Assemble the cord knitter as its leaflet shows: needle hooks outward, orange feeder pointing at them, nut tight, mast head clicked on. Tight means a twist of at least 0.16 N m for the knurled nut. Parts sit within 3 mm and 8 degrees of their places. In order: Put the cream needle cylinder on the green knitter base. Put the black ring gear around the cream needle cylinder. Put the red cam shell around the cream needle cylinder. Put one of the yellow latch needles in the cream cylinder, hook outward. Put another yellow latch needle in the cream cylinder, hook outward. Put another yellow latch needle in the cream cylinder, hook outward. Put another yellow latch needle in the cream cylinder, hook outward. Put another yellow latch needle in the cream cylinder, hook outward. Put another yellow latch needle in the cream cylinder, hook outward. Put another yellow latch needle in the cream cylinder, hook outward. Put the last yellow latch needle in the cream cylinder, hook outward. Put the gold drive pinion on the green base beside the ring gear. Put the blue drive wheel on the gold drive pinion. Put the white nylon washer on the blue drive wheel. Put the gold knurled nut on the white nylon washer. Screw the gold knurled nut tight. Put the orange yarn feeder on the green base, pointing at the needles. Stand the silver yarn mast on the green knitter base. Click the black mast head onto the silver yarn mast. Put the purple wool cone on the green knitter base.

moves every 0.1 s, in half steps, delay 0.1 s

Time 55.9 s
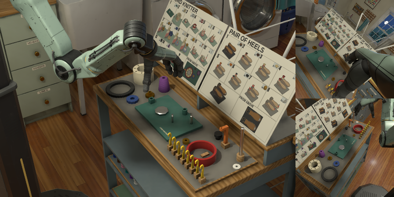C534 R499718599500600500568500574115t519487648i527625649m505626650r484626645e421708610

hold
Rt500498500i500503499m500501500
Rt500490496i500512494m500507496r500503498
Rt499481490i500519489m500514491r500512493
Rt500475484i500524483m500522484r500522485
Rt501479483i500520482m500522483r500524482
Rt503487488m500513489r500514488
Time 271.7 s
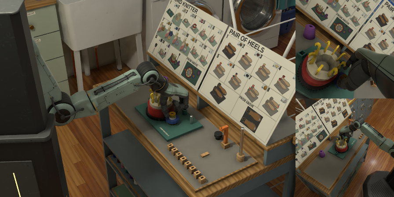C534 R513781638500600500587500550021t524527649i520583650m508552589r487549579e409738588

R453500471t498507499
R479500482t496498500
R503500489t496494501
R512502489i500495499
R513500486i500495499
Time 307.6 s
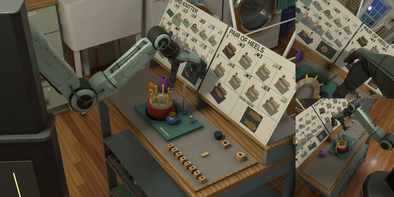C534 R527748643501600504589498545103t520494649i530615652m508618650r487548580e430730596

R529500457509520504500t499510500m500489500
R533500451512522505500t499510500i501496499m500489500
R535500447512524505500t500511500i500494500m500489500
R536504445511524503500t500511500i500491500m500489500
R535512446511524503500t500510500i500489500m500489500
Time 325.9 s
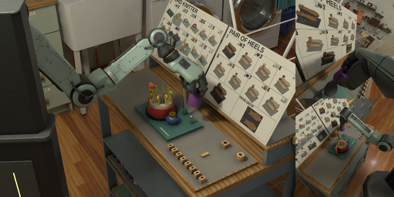C534 R531760632512598513578499438032t520530649i530581650m508581650r487552567e426731600

R488548490
R495520498
R498504501500500500500
hold
hold
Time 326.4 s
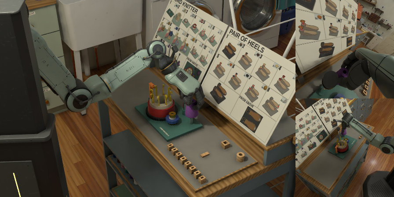C534 R530766630511598513577500436032t520530649i530581650m508581650r487552567e424732599

hold
R500502500498500501500
R501504502496500500500
R501506502
R500504500
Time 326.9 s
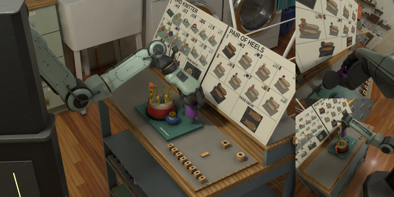C534 R530767631511599511577499436032t520530649i530581650m508581650r487552567e424732600

R499504498
R499506498
R500510500
R500510500
R500506500
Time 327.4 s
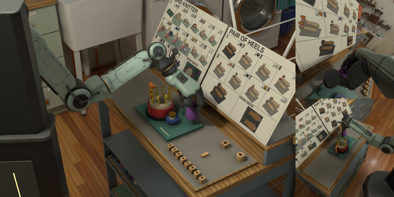C534 R530769630511599511577499436032t520530649i530581650m508581650r487552567e424732599

R500502500
hold
hold
R500510500
R500522500
R499528498
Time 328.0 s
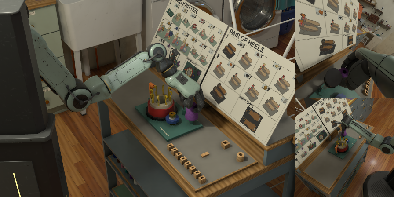C534 R530771630511599511577499436032t520530649i530581650m508581650r487552567e423732599

R499528498
R500522500
R500514500
R500508500
hold
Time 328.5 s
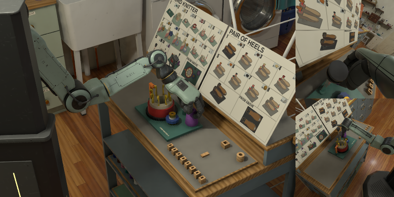C534 R530777630511599511577499436032t520530649i530581650m508581650r487552567e422732599

hold
Rt500509498i500495499m499496499
Rt500503500i500498500m500498500
Rt500499500i500501500m500501500
hold
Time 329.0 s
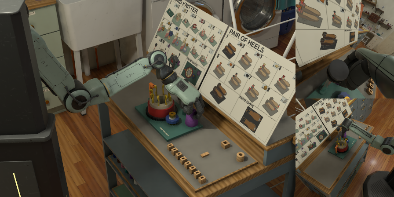C534 R530777630511599511577499436034t519528649i531581651m508582650r487552567e422732599

Rt500499500i500501500
Ri500501500m500501500
Rt500497500i500503500m500503500
Rt501493500i500508500m500508500r500498503
Rt500494500m500506500r500497507
Rt500498500r500497508
Rr500498507
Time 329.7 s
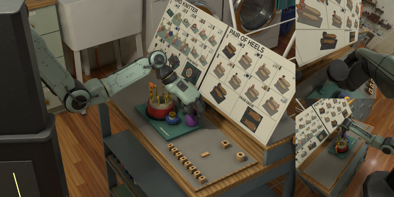C534 R530778630511599511577499436049t520522649i531590650m508589650r487549572e422732599

Rr500499505
R500496500i500499500
R496476497r500500502
R494452494
R493428486499500503500
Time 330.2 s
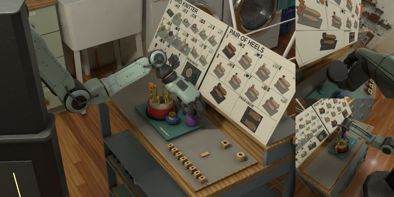C534 R530774630511599512577499436048t519523649i531590650m508589650r487548579e422732599

R491410478497500504500
R488400464494500506500
R484402448493500508500
R478424428490500512500
R475452418487500514500
